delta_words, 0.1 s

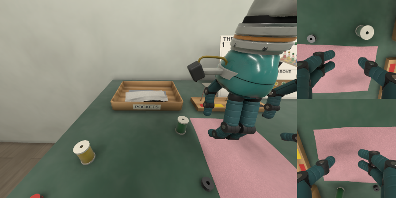R 296 162 157, -1 99 11, -8 11 -99, 42, tips 0 -30 146, 12 29 147, -12 29 147. L 148 161 166, 2 100 10, 8 -10 99, 42, tips 0 30 145, 12 -29 147, -12 -29 147. Base. Head 3 32. Camera 259, 0 53 85, 100 0 0

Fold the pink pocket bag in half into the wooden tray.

R right 16 down 21 near 11 tipaway 0 close 1t500500500i500500500m500499500 L right 16 down 21 near 11 tipaway 0 open 1t500500500i500500500m500500500 B500500500
